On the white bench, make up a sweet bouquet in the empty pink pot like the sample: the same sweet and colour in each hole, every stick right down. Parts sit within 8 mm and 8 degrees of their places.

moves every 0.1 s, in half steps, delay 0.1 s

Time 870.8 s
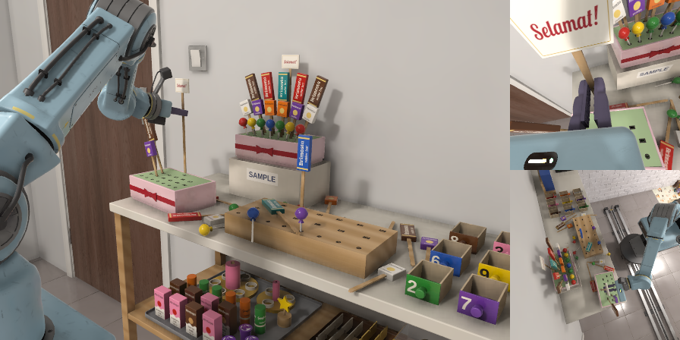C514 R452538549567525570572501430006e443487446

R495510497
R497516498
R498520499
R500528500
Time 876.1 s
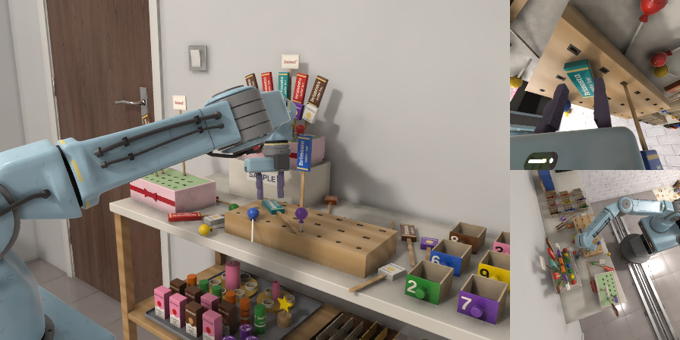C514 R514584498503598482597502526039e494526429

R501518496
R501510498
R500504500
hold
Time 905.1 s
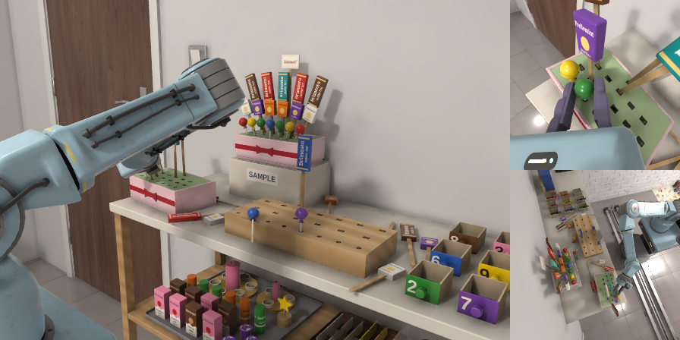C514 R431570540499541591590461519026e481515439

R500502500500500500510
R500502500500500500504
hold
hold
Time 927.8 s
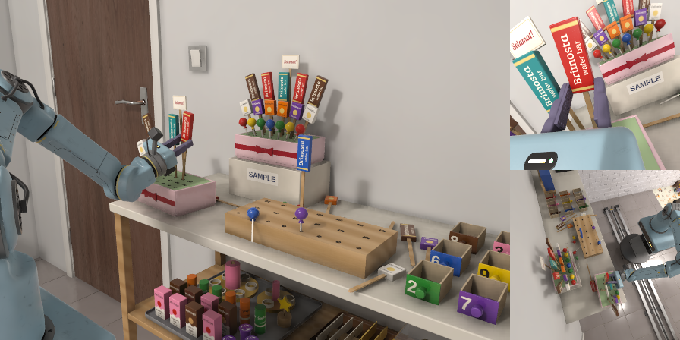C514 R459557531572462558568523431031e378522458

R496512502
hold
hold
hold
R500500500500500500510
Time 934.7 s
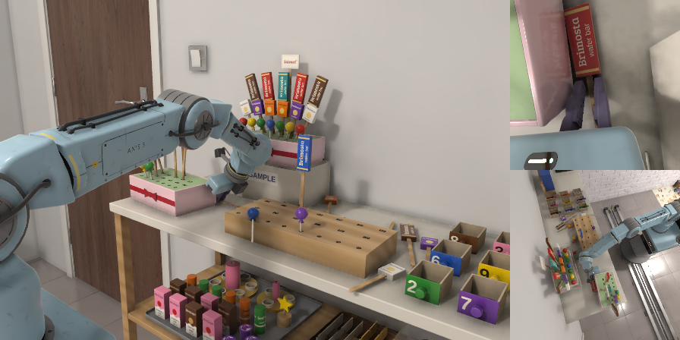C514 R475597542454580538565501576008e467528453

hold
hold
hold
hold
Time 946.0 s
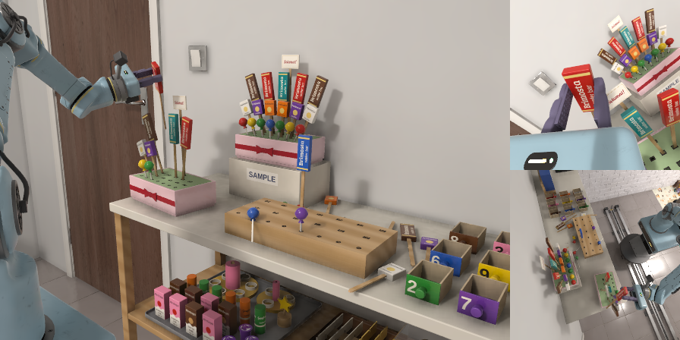C514 R438516543584478549554531422031e384490446

R492544543436480476500
R496552538444480483500
R497556529451480491500
R503558517461486497500
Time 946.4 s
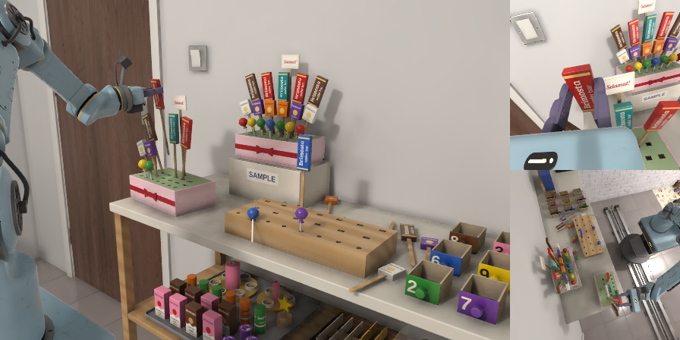C514 R437527551573493568567489427031e387489447

R507550507474492502500
R505530503
R503512499497500501500
hold
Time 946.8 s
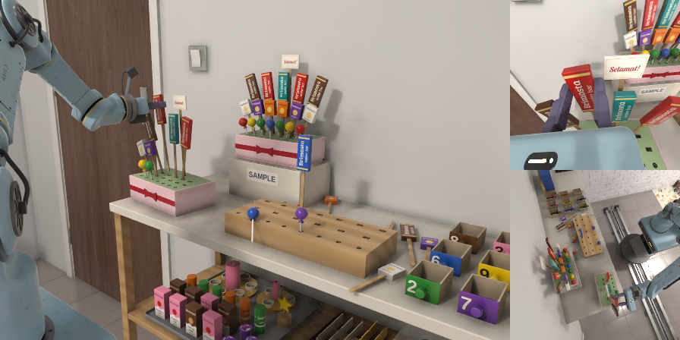C514 R438534552570501571570482431031e389490448

hold
R500506500
R501512498
R501516498
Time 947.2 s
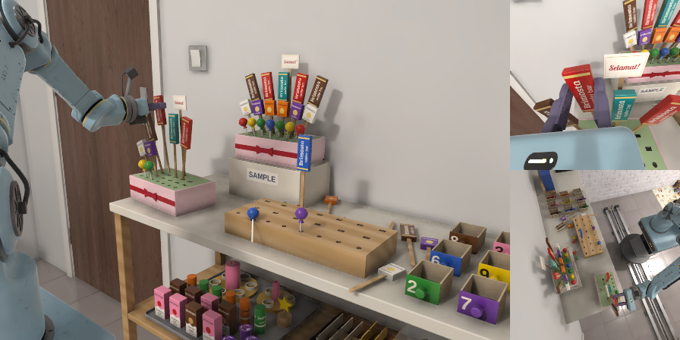C514 R438535552571501571570482431031e389490448

R501518498
R502526497
R505534496
R505536496
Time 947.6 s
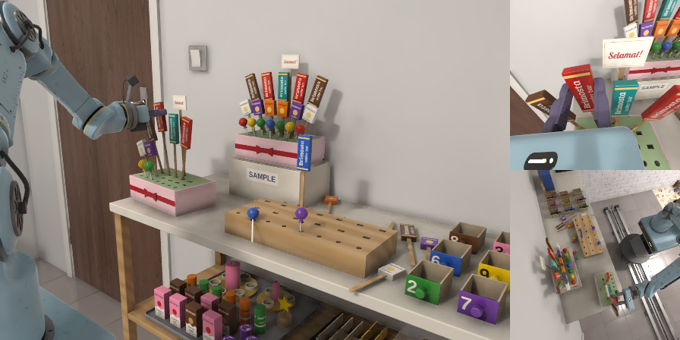C514 R438540551571501571570482431031e388493450

R504534498
R501522498
R501510498
R501504498
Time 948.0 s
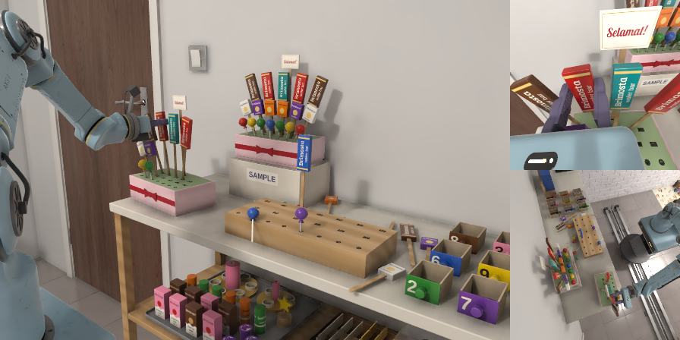C514 R439545551571501571570482431031e388496451

hold
hold
hold
R500500500500500500510
R500500500500500500505
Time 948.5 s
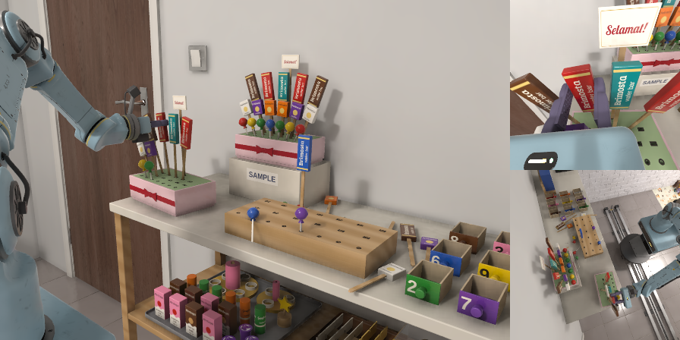C514 R439546551571501571570482431031e388496451

hold
hold
R495500494
R486500485
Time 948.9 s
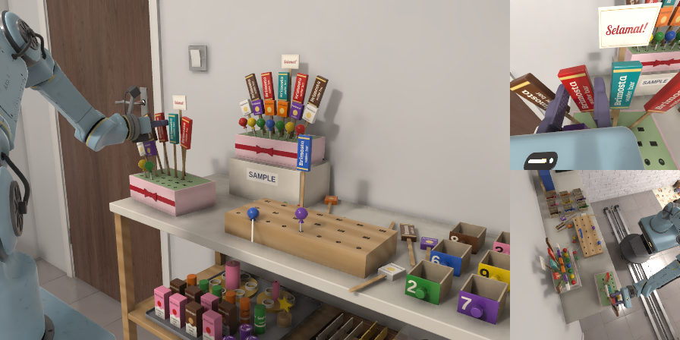C514 R439546550571501571570482431036e388496451

R476498474
R468498466
R468490459507504507500
R478476451521514522500
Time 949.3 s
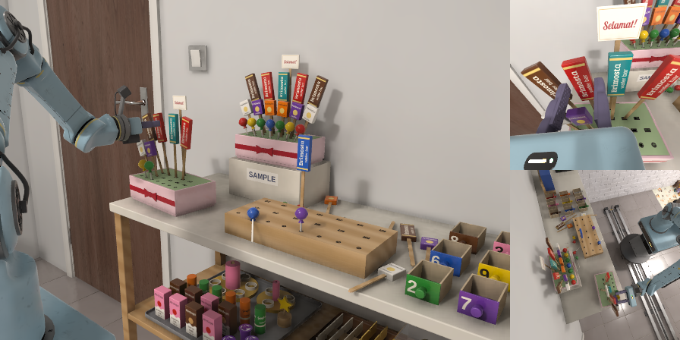C514 R432545543571501570569484430036e383491446

R498470450534522535500
R520476456541528543500
R538482458545532545472e532474492
R543488462546534543500
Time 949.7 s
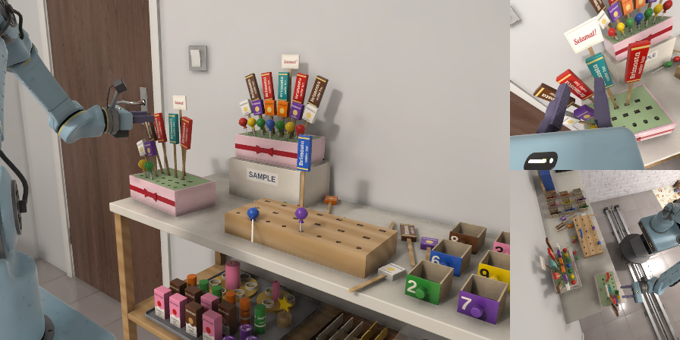C514 R435539533583506556553525419036e386484442

R547492462547534541500
R548494465548534540500
R551496464548538540500
R550498466548538540500
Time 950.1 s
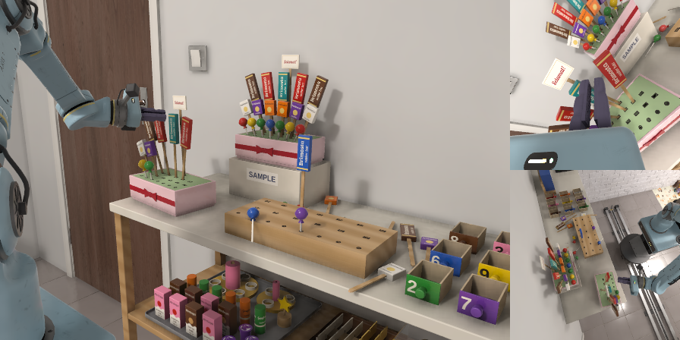C514 R446538525592517535517565426006e393480442

R550502469547538537500
R552502470549538535500
R551504472549540535500
R550506473550540534500
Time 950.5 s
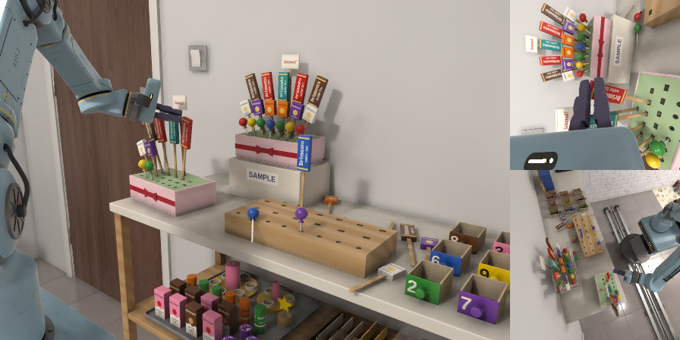C514 R457538518593533516477587456006e402477442

R549510478548542533500
R547512481547542530500
R548516482547544530500
R549518485547544530500
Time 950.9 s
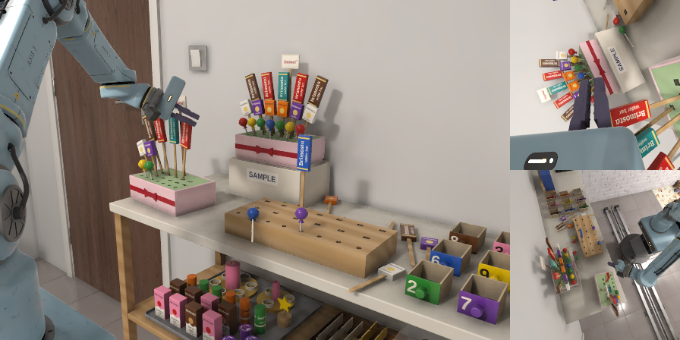C514 R467541514586551502449586501006e412476442

R550524490547546527500
R549528495547548527500
R549534499545548526500
R549538502545548526500
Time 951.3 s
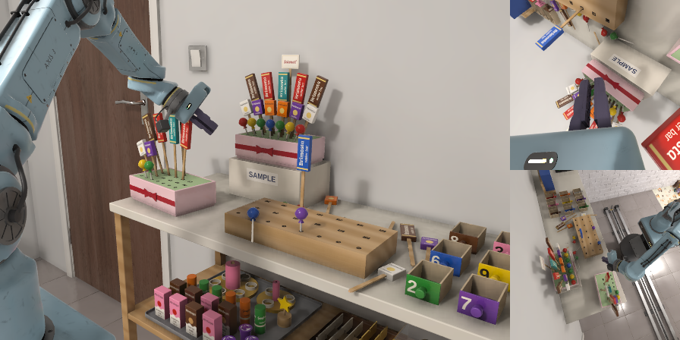C514 R478547513573568494443566548006e423478443

R547544505545550526500
R545544509544550525500
R545544511542552524500
R548548515542554524500
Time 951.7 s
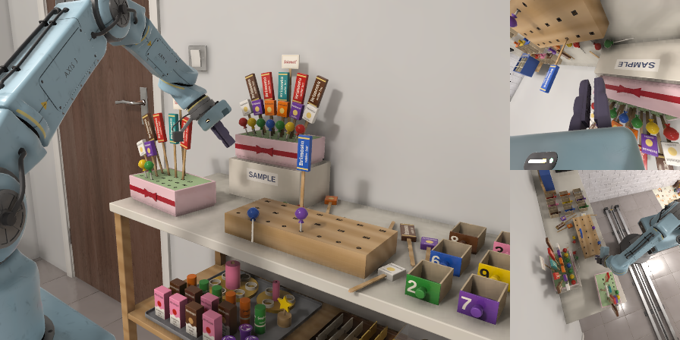C514 R488556515557582493460534585006e435484446

R544548518542552524500
R543548519542554524500
R540548523539554524500
R538550526538554526500e560542504
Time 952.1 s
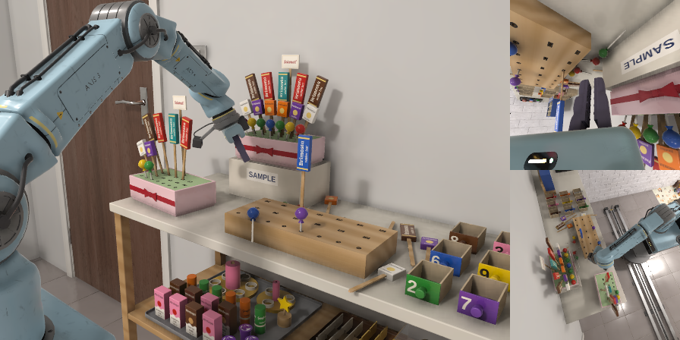C514 R497567519539592500497502600006e447492448

R537550527538556526500e561546503
R537550527535556526500
R531552529534552525500
R528552526530546523500
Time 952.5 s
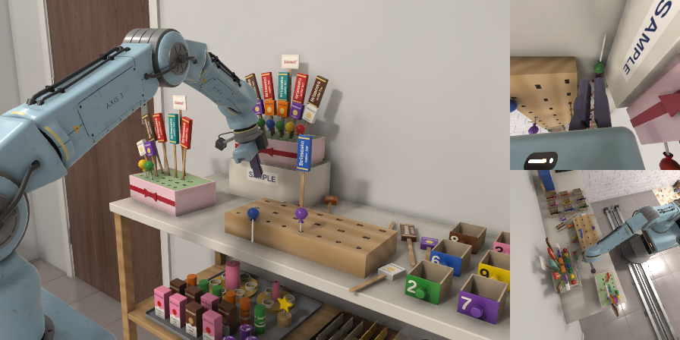C514 R505578525523597512539480590006e459503449

R524550521524538519500
R516550518517524511500
R509538511510512507500
R504516505
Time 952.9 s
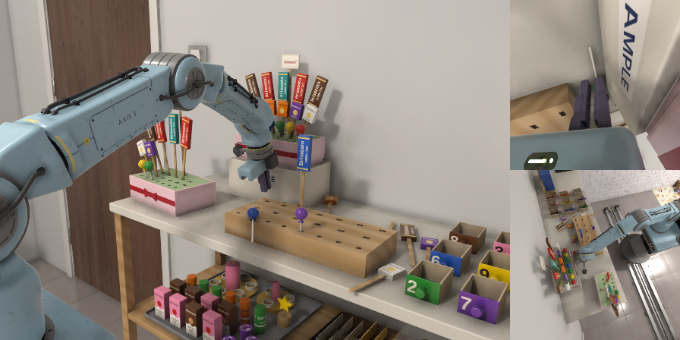C514 R509587529517596520560474576006e464512450

R502502501
hold
R500500500
R502514504
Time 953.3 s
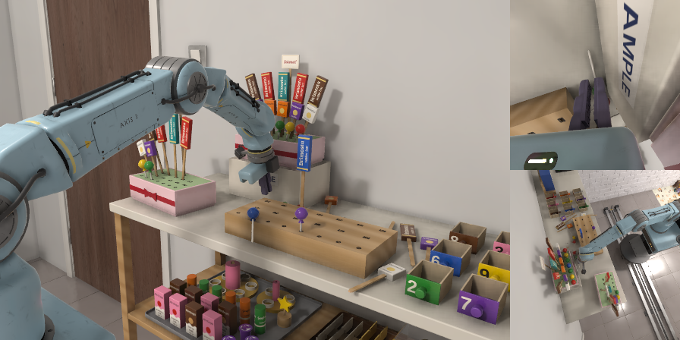C514 R509588529516596521560473576006e464513450

R504540508499498497500
R506552509
R506540509
R504522505
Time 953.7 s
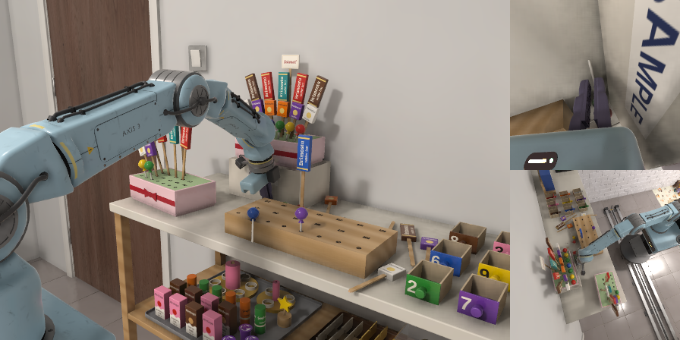C514 R510596531517596521559473576006e465520452

R501514503
R502506501
hold
hold
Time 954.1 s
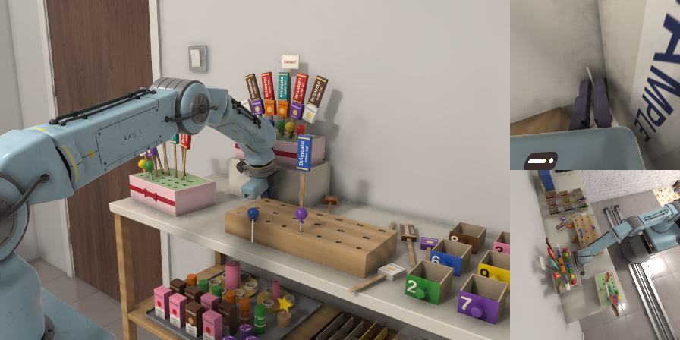C514 R510598531517596521559473576006e465522453

R500500500500500500494
hold
hold
hold
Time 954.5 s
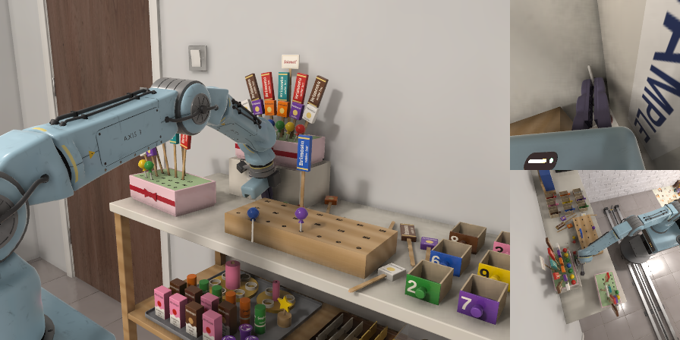C514 R510598531517596521559473576003e465522452

hold
hold
hold
R500494500
R500484500
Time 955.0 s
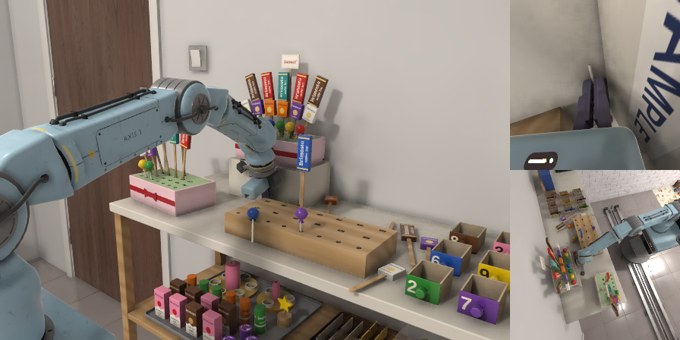C514 R510598531517596521559473576002e465522452

R500470500
R500460500
R500454500
R500454500
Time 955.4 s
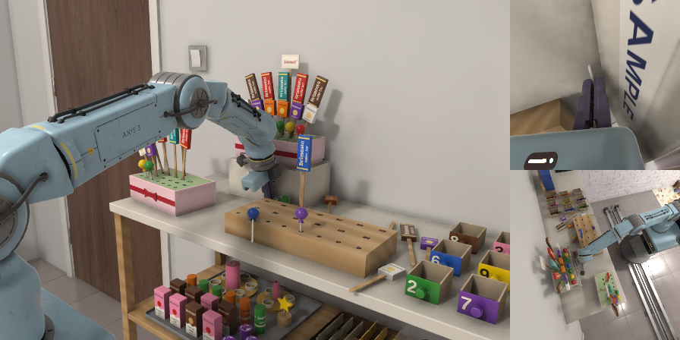C514 R510591531517596521559473576002e465518452

R500472500
hold
R500500500
hold
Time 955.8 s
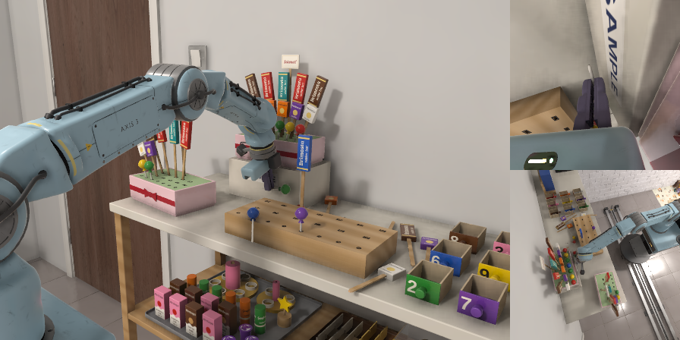C514 R510586531517596521559473576002e464516451

R500496500502500501500
R497488498512496508500
R492478494526492515500
R481478492539490521500
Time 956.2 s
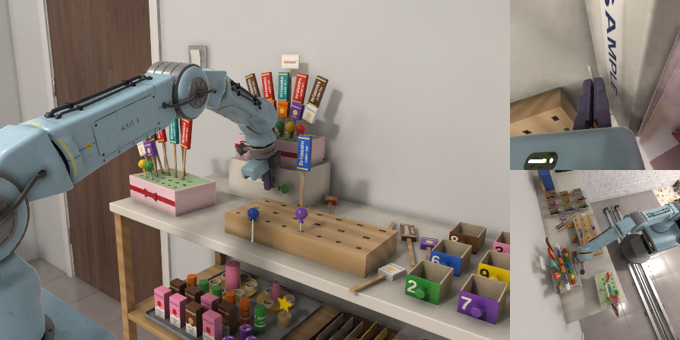C514 R510584531513595527558471576002e467510447

R467486495546488524500
R467490499550490519500
R472490503550494512500
R478492507549500507500
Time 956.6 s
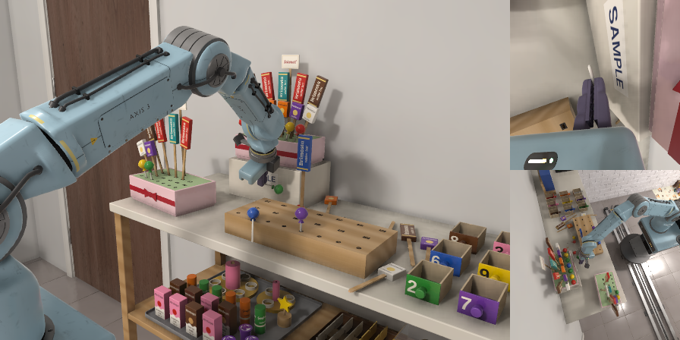C514 R504581530498581558559454567002e481501432

R486494507547506503500
R490494508543510498500
R493494507541514494500
R494494505536520490500e532532478
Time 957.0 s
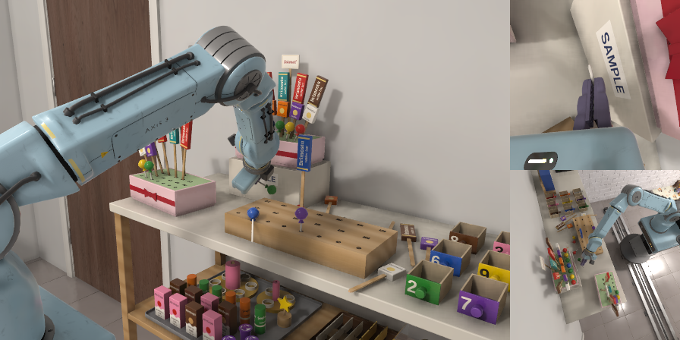C514 R501579532502558581561435545002e493507421

R498494503532524488500e514522493
R499492504528528487500
R504492505523532487500
R505492506515538486500
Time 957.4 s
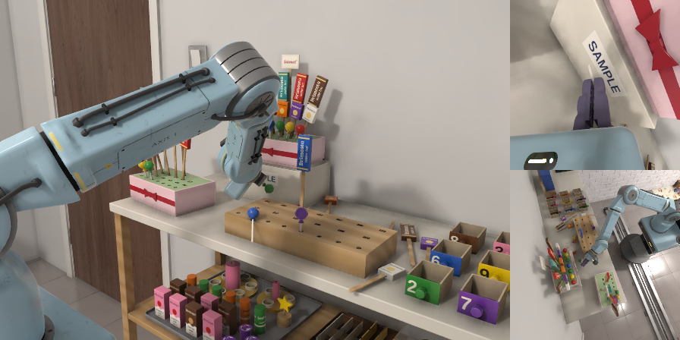C514 R500577533522538590561423517002e494510422

R505492503505544486500
R504492501494544491500
R504492498486540495500
R503494495478534500500
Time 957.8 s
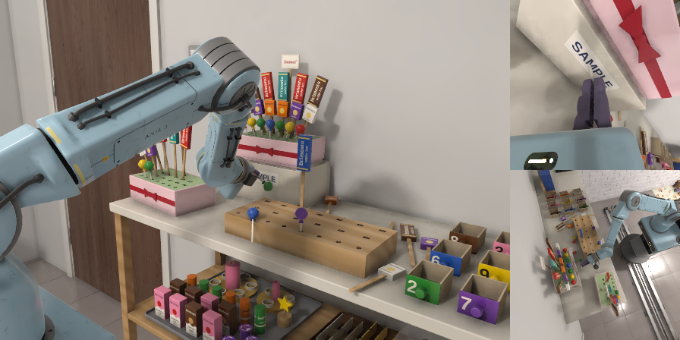C514 R501576533551534579557418499002e483505432

R500496493475530505500
R498496492472526510500
R496498492469522513500
R491500492469514517500e473484511
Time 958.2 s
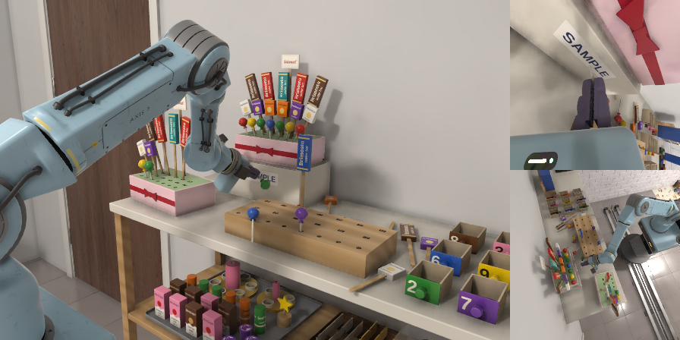C514 R501576531563551558561421503002e471499439

R490504490468508522500e492492502
R491510489469502525500e504500498
R486512493470494526500e515510496
R486516493470490526500e523520494
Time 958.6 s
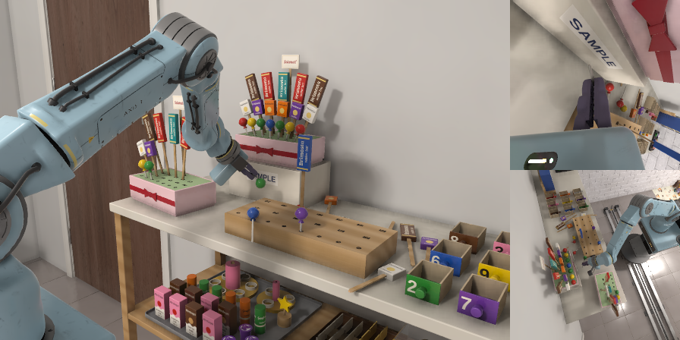C514 R499577529556572542573434517002e471498438

R483518493468486526500e527530496
R478520497468480526500
R474524499464472529500
R471528500461466532500
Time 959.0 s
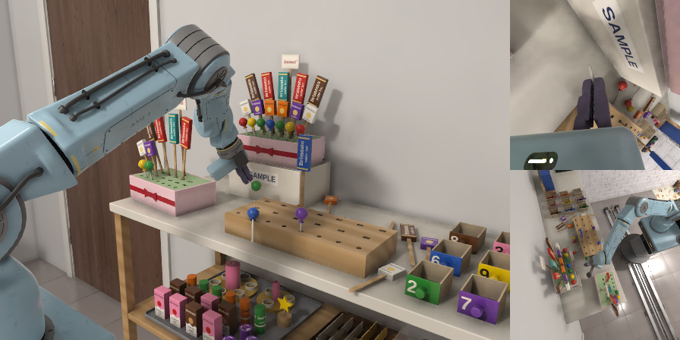C514 R494581528532591526580459545002e477507439

R468534498463462533500
R472534498467462531500
R477532499472466527500
R486528500479476520500
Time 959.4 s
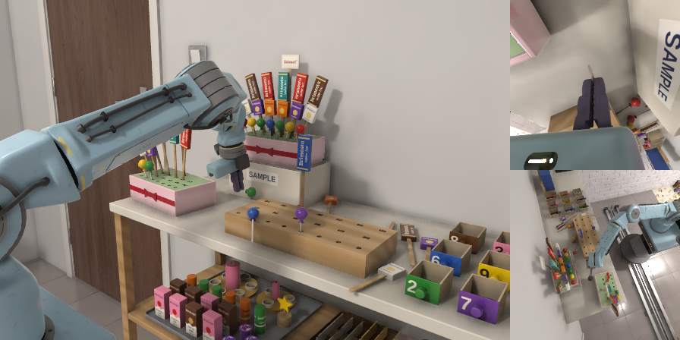C514 R489587528507599509571489570002e477523445

R493526500487486513500e485554526
R497530501493494507500e495548511
R499538502
R500530500
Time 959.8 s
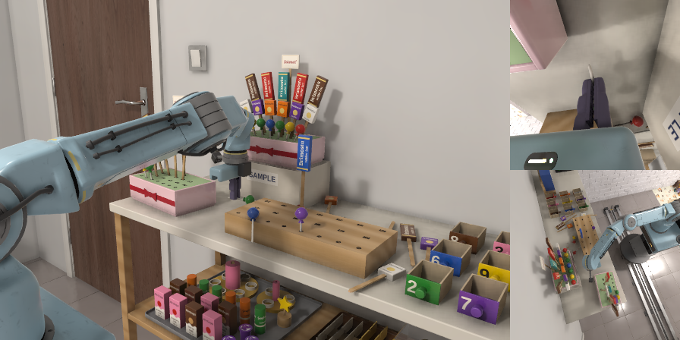C514 R487594528497600501564501577002e475533448

R498518499
R500508500
hold
hold
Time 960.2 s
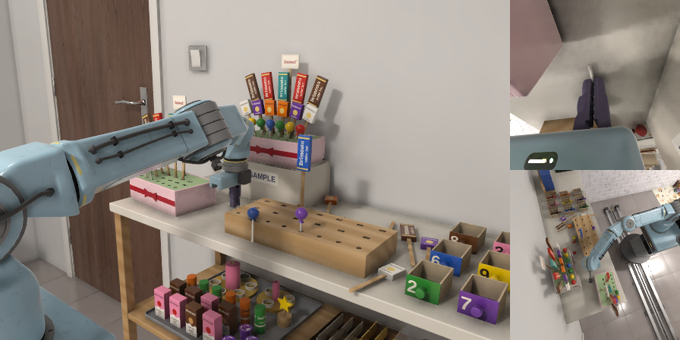C514 R487597528498600501564501577002e475534448

R500502500500500500510
R500502500500500500505
hold
hold
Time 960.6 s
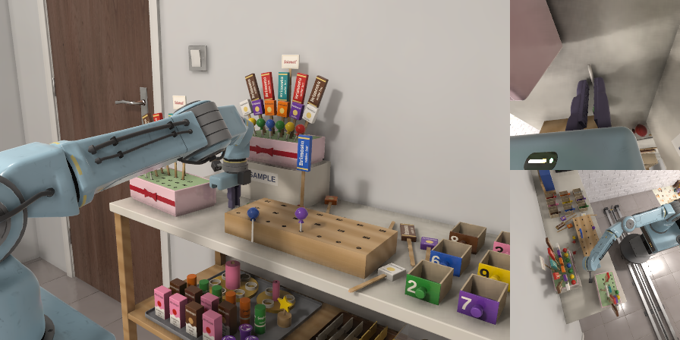C514 R487597528498600501564501577011e475534448

R500492500
R502480501
R502464501
R502452501
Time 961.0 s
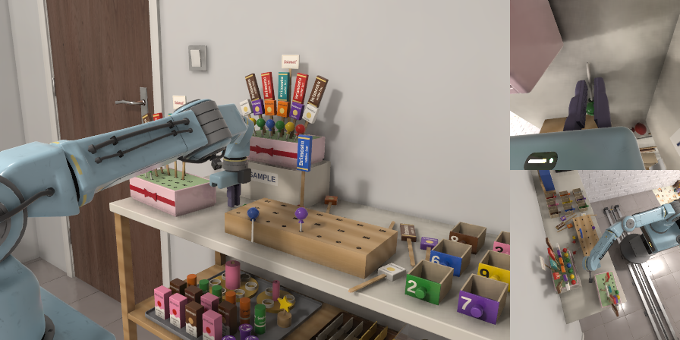C514 R487594528498600501564501577011e475532448

R506440499506504492500
R511430495513514477500
R518434488519524465500
R523452487527532460500
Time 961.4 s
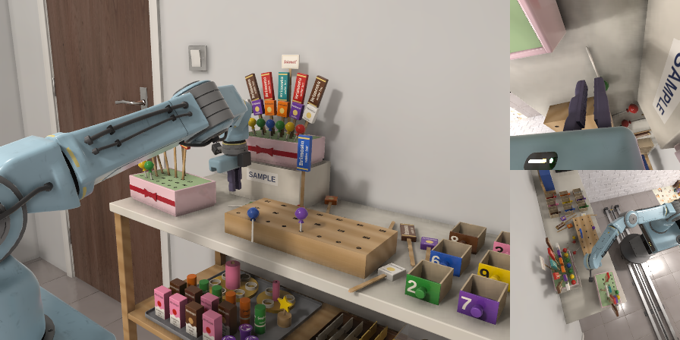C514 R489581528510599507569488571011e477517443

R527470489533538462522
R527482492539540468500e496436471
R522488496541540479500e494452477
R519494496541540489500e492462483
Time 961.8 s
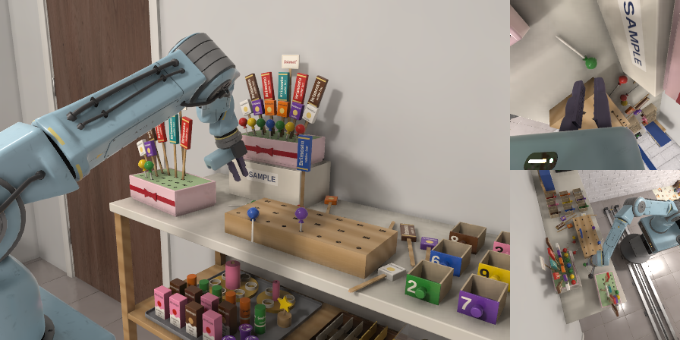C514 R494575525539589523578455542026e477502436

R515494496543540498500
R511498498543542505500
R509500497541544511500
R508502496541546518500
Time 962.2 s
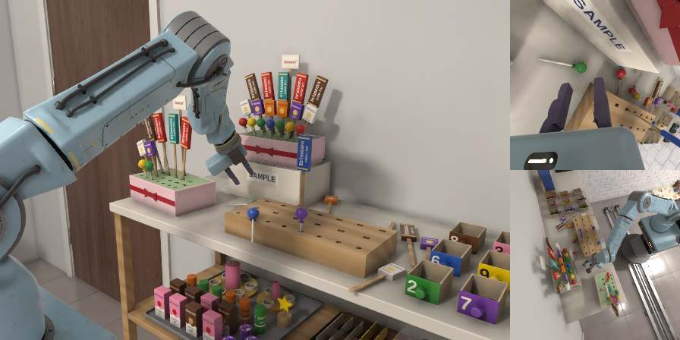C514 R497575525549580535585447501033e474496434

R506500495540548523500
R506502495539552529500e503494492
R502504494535554531500e504498493
R501504491532556534500
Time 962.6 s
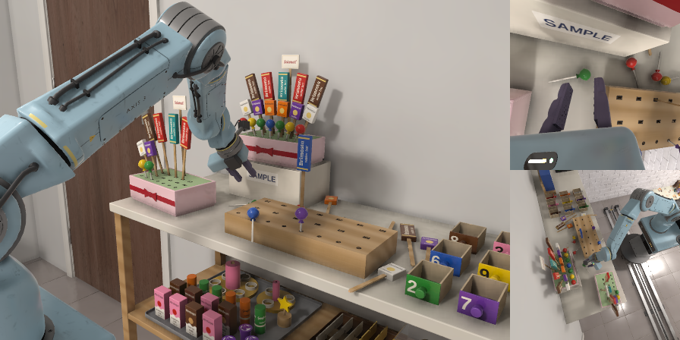C514 R499575524549578540584470455033e474494433

R500504490529554536500
R501504488526554537500
R499504487524556540500
R496504485520558542500
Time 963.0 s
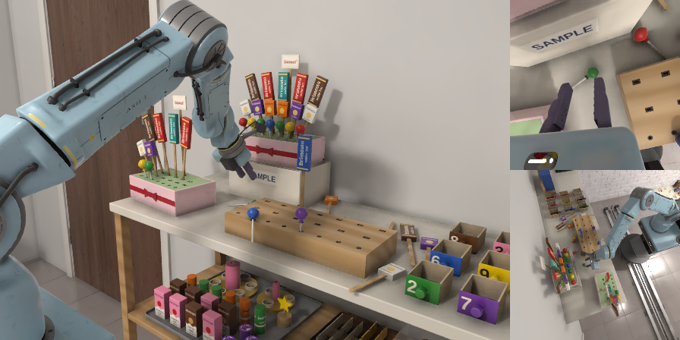C514 R498576521543582537561503421033e475493432

R494506484514556543500
R491508484511554544500
R491510482509554544500e523512487
R492512480506554548500
